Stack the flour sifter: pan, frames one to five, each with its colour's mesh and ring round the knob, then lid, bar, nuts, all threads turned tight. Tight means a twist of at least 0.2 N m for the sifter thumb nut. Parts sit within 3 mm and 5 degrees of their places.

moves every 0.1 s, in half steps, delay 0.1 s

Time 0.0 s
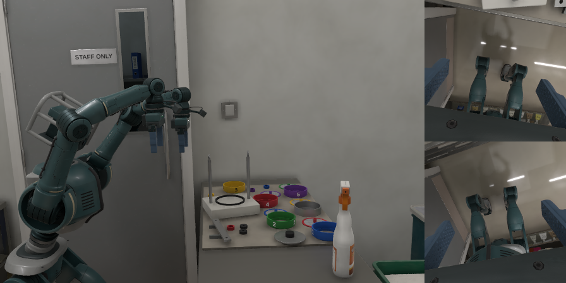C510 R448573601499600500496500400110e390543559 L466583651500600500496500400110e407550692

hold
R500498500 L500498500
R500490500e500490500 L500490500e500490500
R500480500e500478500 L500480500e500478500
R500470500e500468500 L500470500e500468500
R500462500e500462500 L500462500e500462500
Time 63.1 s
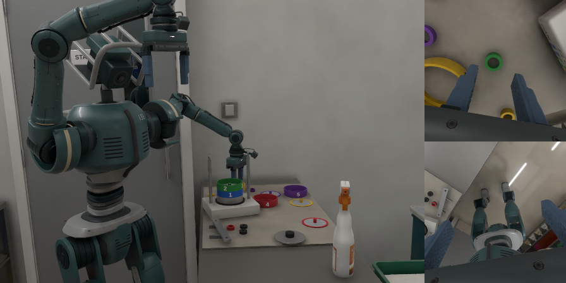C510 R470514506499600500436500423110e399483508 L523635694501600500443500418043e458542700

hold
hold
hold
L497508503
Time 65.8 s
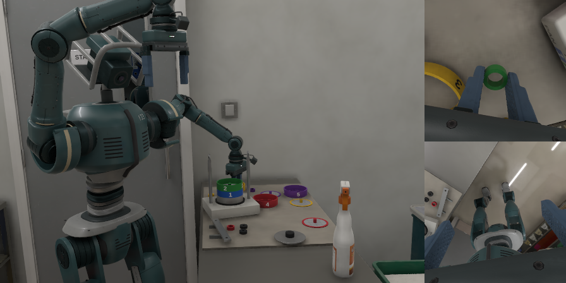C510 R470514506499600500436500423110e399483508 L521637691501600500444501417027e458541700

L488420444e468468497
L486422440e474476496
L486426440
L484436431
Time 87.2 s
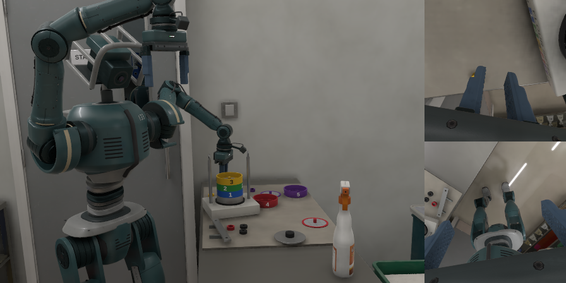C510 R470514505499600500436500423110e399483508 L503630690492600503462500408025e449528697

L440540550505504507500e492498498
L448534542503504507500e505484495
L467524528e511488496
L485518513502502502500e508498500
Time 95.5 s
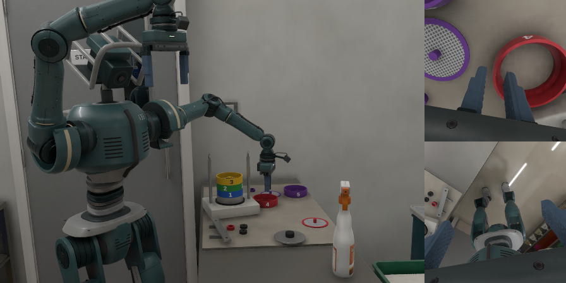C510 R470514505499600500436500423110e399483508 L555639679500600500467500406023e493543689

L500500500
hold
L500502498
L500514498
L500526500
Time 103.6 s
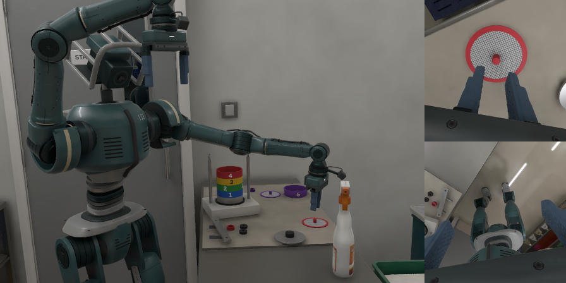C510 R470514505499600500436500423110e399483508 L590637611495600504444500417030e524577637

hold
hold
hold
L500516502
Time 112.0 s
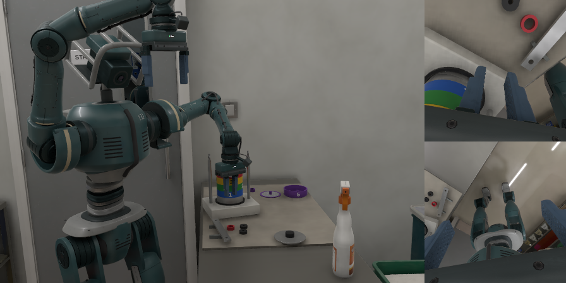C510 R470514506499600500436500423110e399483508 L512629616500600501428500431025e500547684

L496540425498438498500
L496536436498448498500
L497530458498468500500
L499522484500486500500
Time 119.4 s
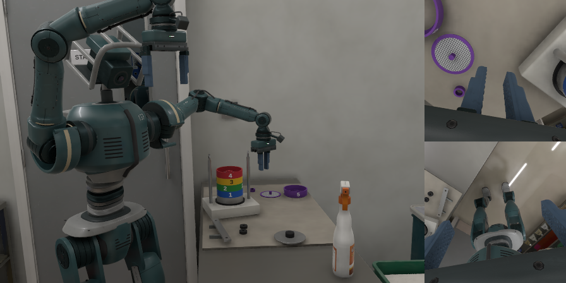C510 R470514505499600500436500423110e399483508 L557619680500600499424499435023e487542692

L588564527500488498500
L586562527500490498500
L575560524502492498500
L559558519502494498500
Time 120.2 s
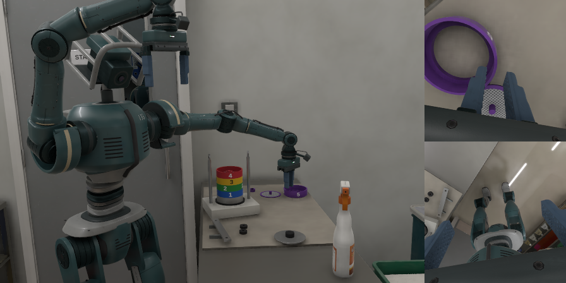C510 R470514505499600500436500423110e399483508 L580638687500600499430499429023e510560674

hold
hold
L500514500
L500526500
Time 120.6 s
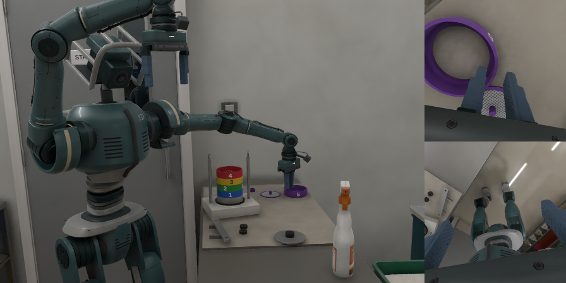C510 R470514505499600500436500423110e399483508 L580640687500600500430500429023e510561674

L500534500
L500532500
L500524500
L500512500
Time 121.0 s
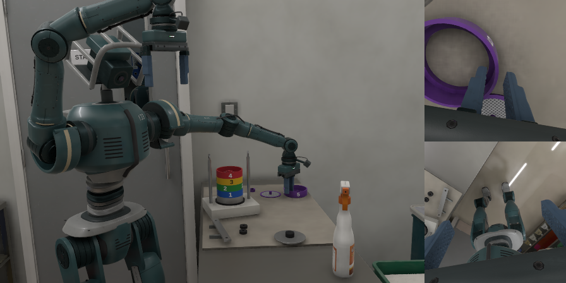C510 R470514505499600500436500423110e399483508 L580646687500600500430500429023e512564671

L500504500
hold
L500500500500500500477
hold
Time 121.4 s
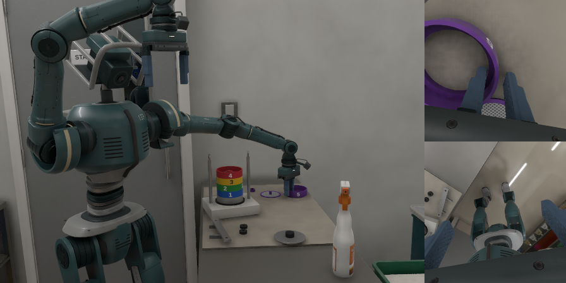C510 R470514505499600500436500423110e399483508 L580647687500600500430500429023e512564671

hold
hold
hold
hold
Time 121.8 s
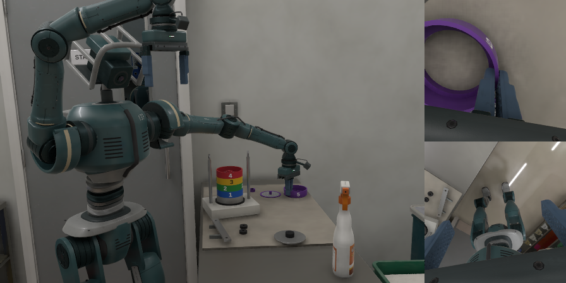C510 R470514505499600500436500423110e399483508 L580647687500600500430500429003e512564671

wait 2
L498482498
L494462490500498500500
L480446471500494498500
L466440448500492500500
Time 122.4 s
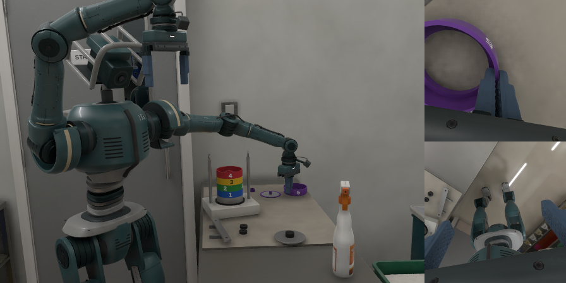C510 R470514506499600500436500423110e399483508 L578640684501600500431500427003e508558677

L457440433500490500500
L455446425498490500500
L453450422498490502500
L454450420500490502500
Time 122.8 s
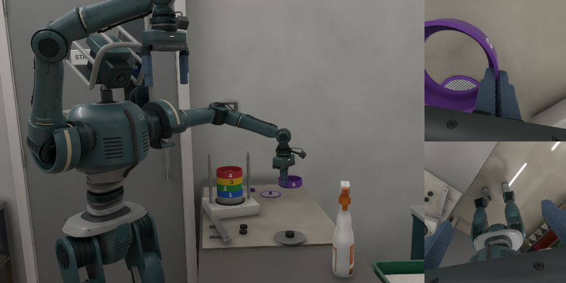C510 R470514505499600500436500423110e399483508 L570629671501600500436501423003e499549685

L456448421500490502500
L458448421500490502500e483496513
L458446421500490500500
L459448424498492500500
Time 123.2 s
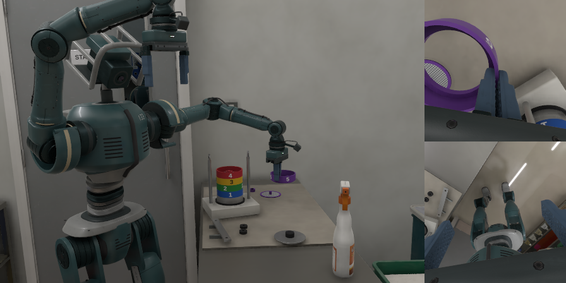C510 R470514505499600500436500423110e399483508 L560618654501600500442501418002e495547688

L453448424498490502500
L449448423500488502500
L444454428500486502500
L439458432500484500500
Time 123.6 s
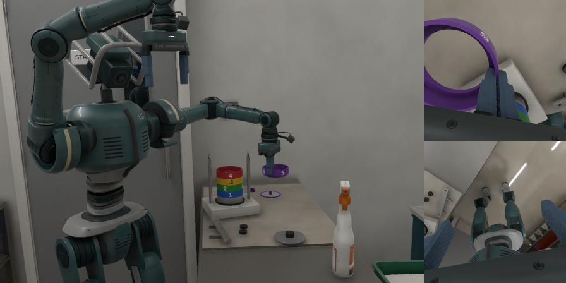C510 R470514505499600500436500423110e399483508 L548605636501600500450500413001e494547688

L430460436500482500500
L423464440500480502500
L414468455500474502500
L408474472500470502500
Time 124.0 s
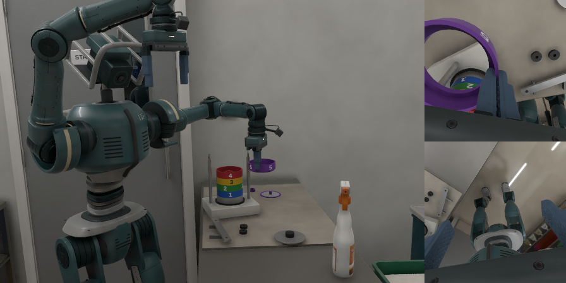C510 R470514505499600500436500423110e399483508 L534598625501600500462501408001e494546688

L410484507498470502500e449486526
L420494540498468502500e415478541
L434506559500472502500e401472540
L453516564500478502500e401472532
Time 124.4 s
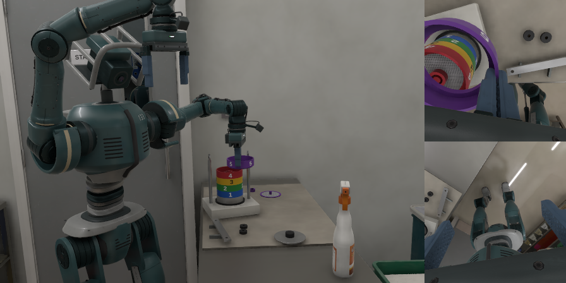C510 R470514506499600500436500423110e400483508 L515596630501600500486500401001e478542696

L474518544500486500500e433484518
L489516524500494500500
hold
L500502502
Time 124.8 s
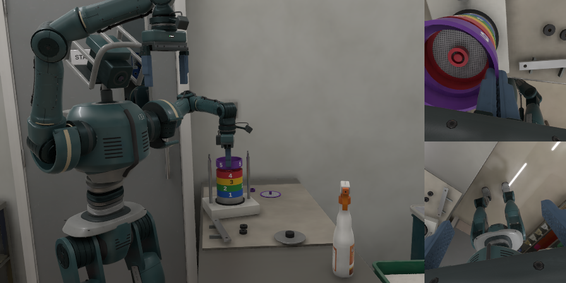C510 R470514505499600500436500423110e399483508 L511599636501600500492500400001e468540698

hold
L500500500
hold
L500504500
L500510500
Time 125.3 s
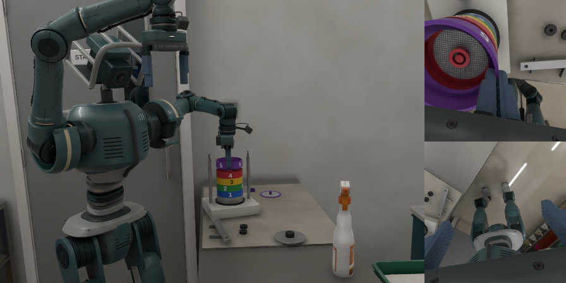C510 R470514505499600500436500423110e399483508 L511600636501600500492500400001e468539698

L500512500
L500514500
L500510500
L500506500
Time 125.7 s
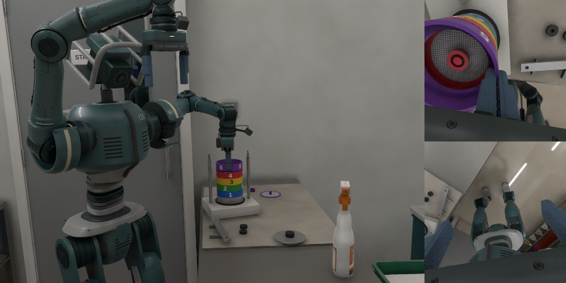C510 R470514505499600500436500423110e399483508 L511602636501600500492500400001e469539698

hold
L500504500500500500517
hold
hold
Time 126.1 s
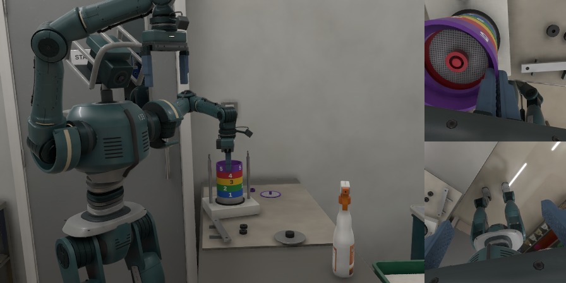C510 R470514505499600500436500423110e399483508 L511603636501600500492500400016e469539698

hold
hold
hold
L502502502500500500482
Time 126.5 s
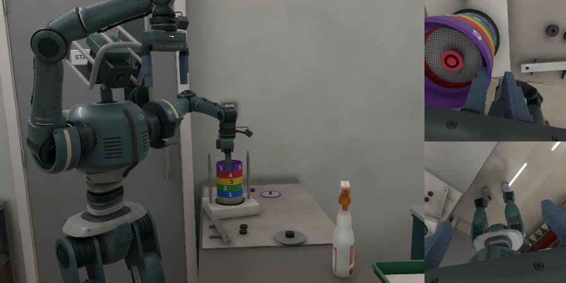C510 R470514505499600500436500423110e399483508 L511603636501600500492500400018e469539698

hold
L500504500
hold
hold
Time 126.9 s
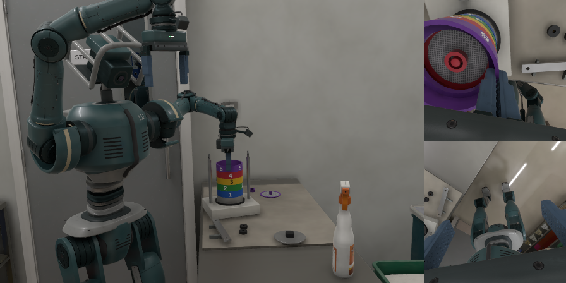C510 R470514505499600500436500423110e399483508 L511603636501600500492500400001e469539698

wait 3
L500502498
L500500500500500500517
hold
hold
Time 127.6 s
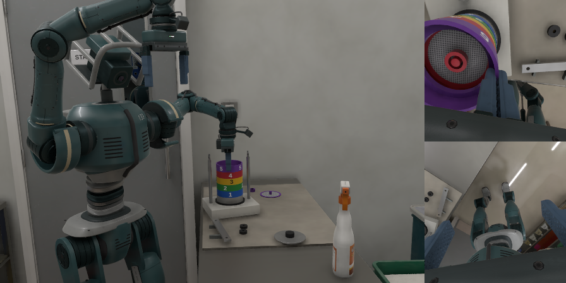C510 R470514505499600500436500423110e399483508 L511603636501600500492500400011e469539698

hold
hold
hold
L501502496
L500502492
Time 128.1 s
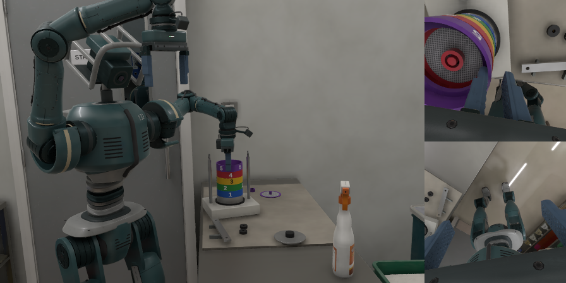C510 R470514505499600500436500423110e399483508 L511603636501600500492500400018e469539698

L498500489
L499500487
L498500489
hold
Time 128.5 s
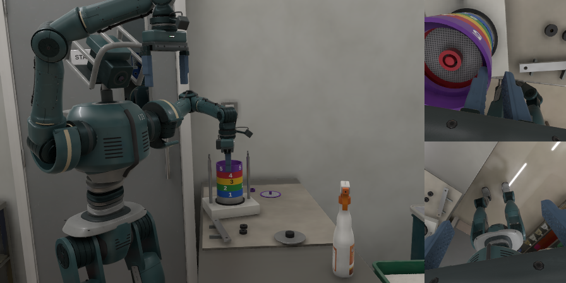C510 R470514506499600500436500423110e399483508 L511603634501600500492500400018e472540697

hold
hold
L499500496
hold
hold
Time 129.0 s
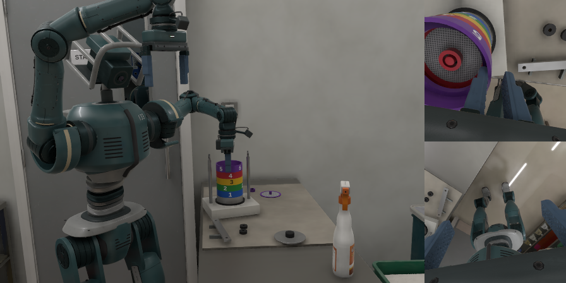C510 R470514506499600500436500423110e399483508 L511603633501600500492500400018e472540697

hold
L500500502
L501500504
L503500507
L503500507
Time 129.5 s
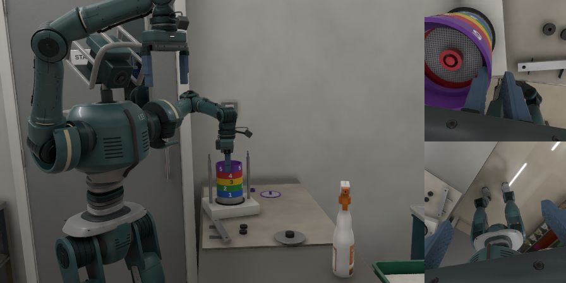C510 R470514505499600500436500423110e399483508 L511603634501600500492500400018e471539697

hold
hold
hold
L500500502
hold
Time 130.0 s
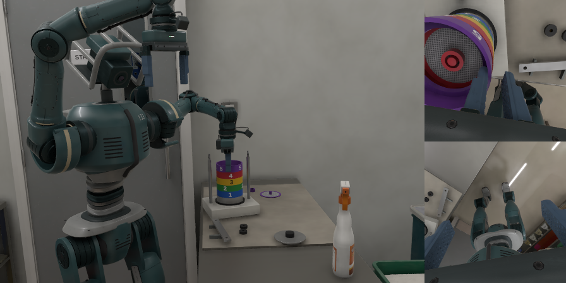C510 R470514505499600500436500423110e399483508 L511603635501600500492500400018e471539697

L500502502
L500504500
L500506500
L500506500
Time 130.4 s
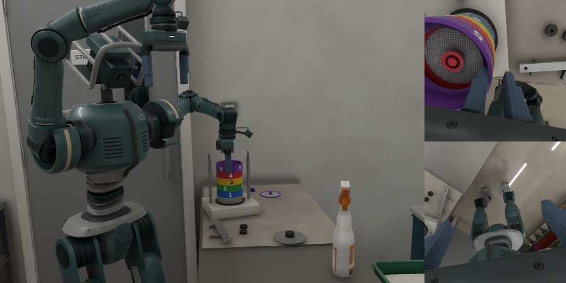C510 R470514505499600500436500423110e399483508 L511604635501600500492500400018e471539697

hold
hold
hold
L501498504
L501496506
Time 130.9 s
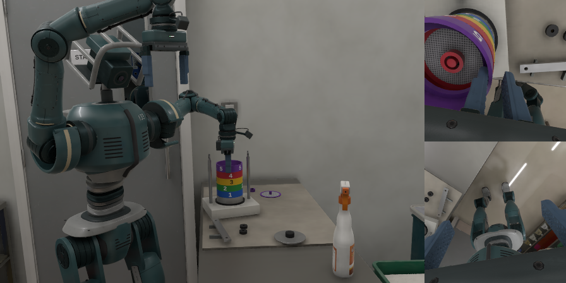C510 R470514505499600500436500423110e399483508 L511604635501600500492500400018e470539697

L501488506
L501482504
L500486502
hold
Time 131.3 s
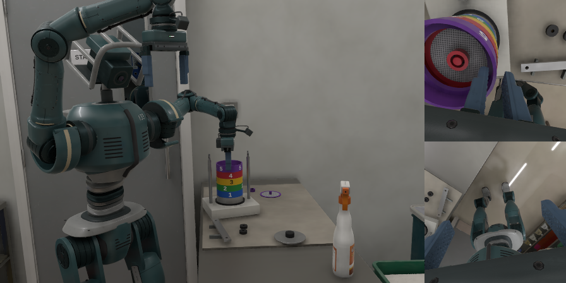C510 R470514505499600500436500423110e399483508 L511601636501600500492500400018e469539698

hold
hold
L502482502
L506462510500502500500
L521456537500508500500e474508509
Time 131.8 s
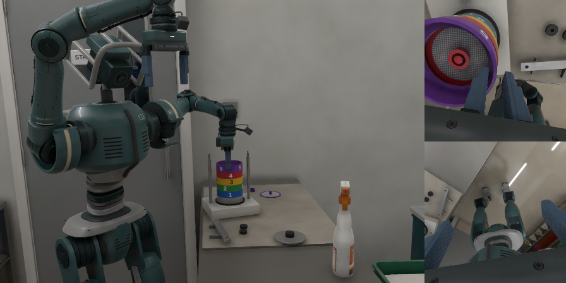C510 R470514505499600500436500423110e399483508 L511598636501600500492500400018e468539698

L534462569500516500500
L542478587500520500500
L548494590500522500500
L550512589500522500500
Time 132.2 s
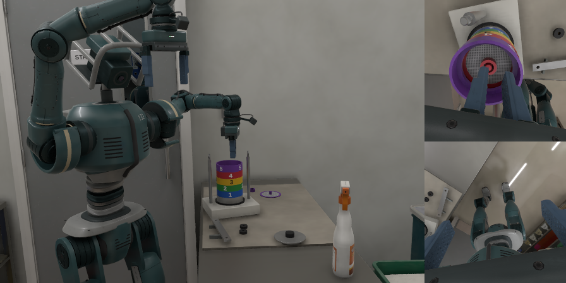C510 R470514506499600500436500423110e399483508 L520592654501600500478500402018e460539699

L551524587500522500500e498510502
L552538581502522500500
L554550573502522500500
L555562565502520498500
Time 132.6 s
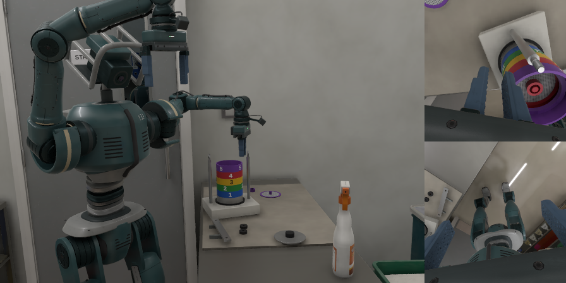C510 R470514506499600500436500423110e399483508 L531599671500600499463499407018e462541699

L557566559500518498500
L558568555500516498500
L558570554500516498500
L558570552502518498500
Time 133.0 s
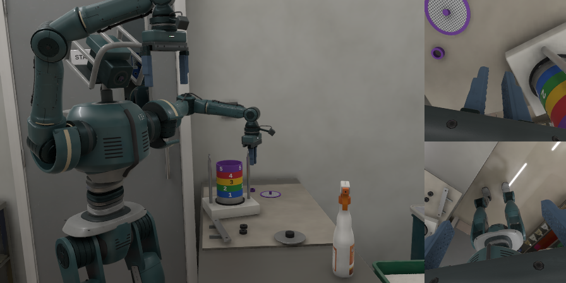C510 R470514505499600500436500423110e399483508 L542612682500600499453499412018e471544698

L560568552502518498500e559526484
L560568554500516500500e564530479
L558568552500516500500e567528474
L550568544500514498500
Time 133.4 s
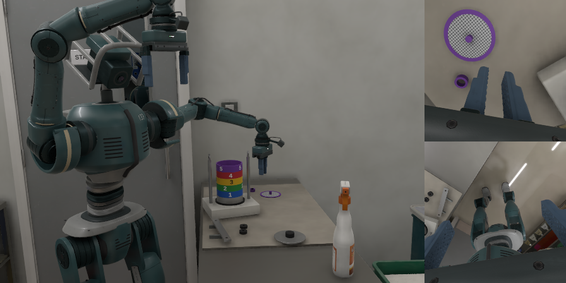C510 R470514506499600500436500423110e399483508 L555628695499600499441499419018e485549694

L538564533500512498512
L522546519502506498500
L511528506502502498500
L502514500
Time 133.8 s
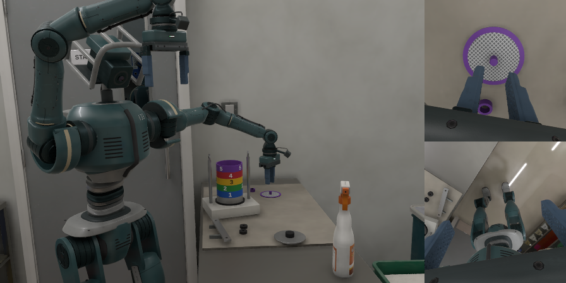C510 R470514505499600500436500423110e399483508 L561638700500600500437500422030e493552689

L500504500
hold
hold
L500516498
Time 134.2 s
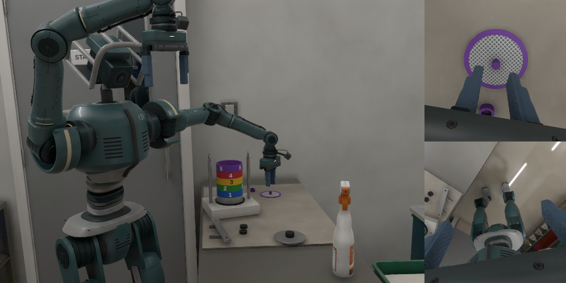C510 R470514505499600500436500423110e399483508 L561639700500600500437500422030e493552689

L500532498
L500540498
L500538500
L500530500
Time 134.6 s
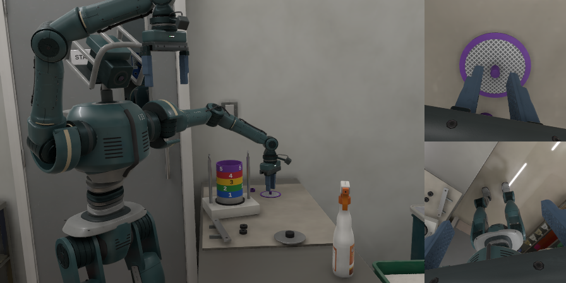C510 R470514505499600500436500423110e399483508 L561646700500600500437500422030e497554686

L500518500
hold
hold
L500500500500500500478
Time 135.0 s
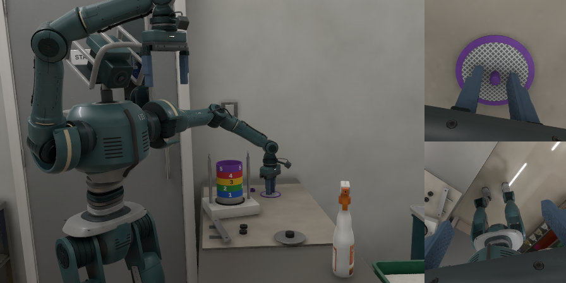C510 R470514505499600500436500423110e399483508 L561649700500600500437500422030e499554685

hold
hold
hold
hold
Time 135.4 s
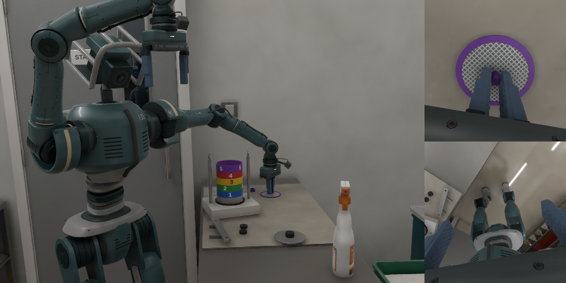C510 R470514505499600500436500423110e399483508 L561649700500600500437500422011e499554685

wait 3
L500480500
L495460497
L478438487
L465420474
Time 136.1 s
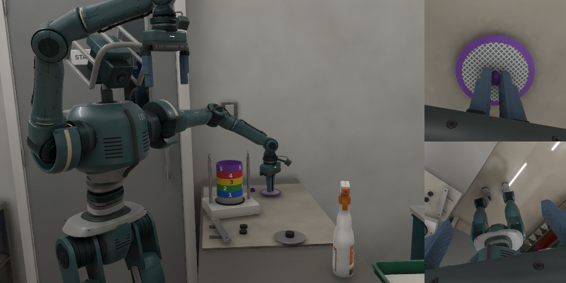C510 R470514505499600500436500423110e399483508 L560643699500600500437500422011e492552689

L456416468
L448420464e425480533
L447424462
L449424462
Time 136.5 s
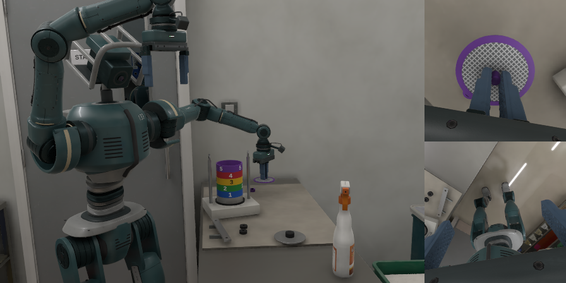C510 R470514505499600500436500423110e399483508 L549623691501600500437501422011e477547697

L447422462
L447422462
L447424460
L443426459
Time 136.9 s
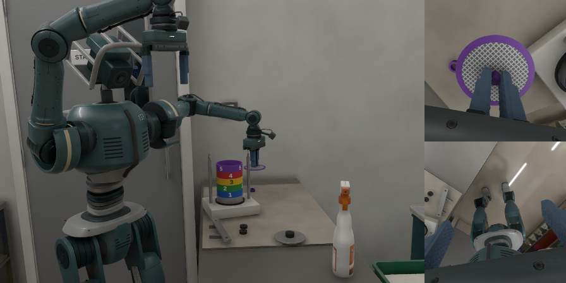C510 R470514505499600500436500423110e399483508 L537606683501600501437501422011e464542699

L440434456e448488505
L435442451e454494502
L433452440
L437464431
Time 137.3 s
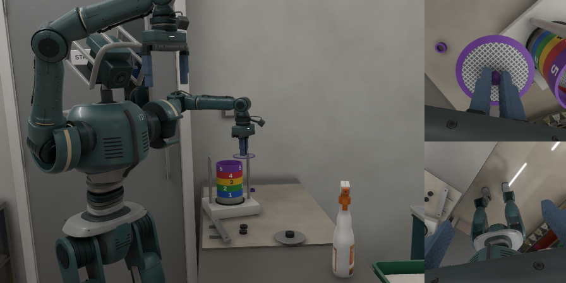C510 R470514506499600500436500423110e399483508 L526594675501600501437501422011e453539700

L446482419
L454498412
L465514417e520506500
L478522430
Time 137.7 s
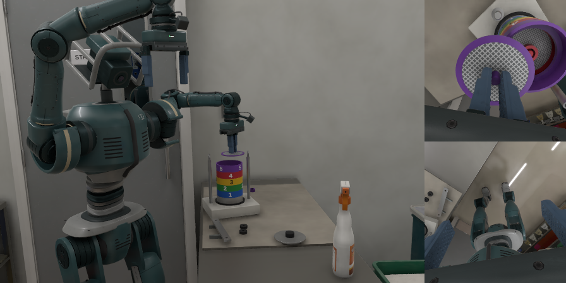C510 R470514505499600500436500423110e399483508 L514591658501600501437501422011e453538700

L489522455
L495520476
hold
hold
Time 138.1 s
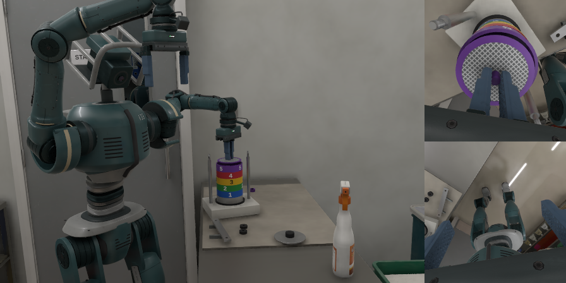C510 R470514505499600500436500423110e399483508 L512596649500600500437500422011e457539700

L500500500
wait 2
L500502500
L500504500
L500506500
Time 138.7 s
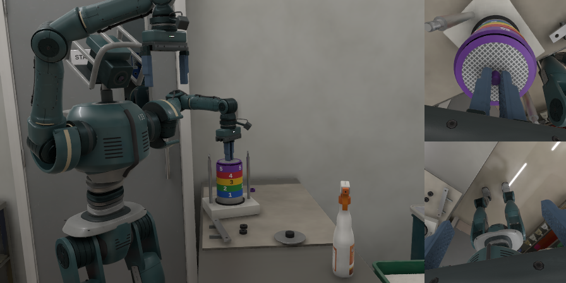C510 R470514505499600500436500423110e399483508 L512596649500600500437500422011e457539700

L500506500
L500508500
L500510500
L500518500
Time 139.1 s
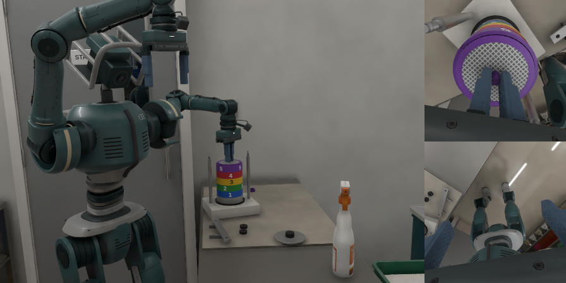C510 R470514505499600500436500423110e399483508 L512597649500600500437500422011e457539700

L500524500
L498524500
L498518500
L500510500
